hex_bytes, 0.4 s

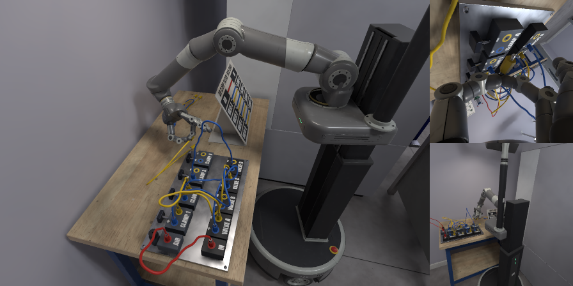R -129 624 749, 48 57 -67, 83 -53 14, 0, tips 0 -11 159, 30 95 176, 0 8 162, -30 94 177. Base. Camera 747, -1 65 76, 100 2 0

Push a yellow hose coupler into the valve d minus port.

6858C08A072361A3ABFFF800800800800800800800800800800800800800800800
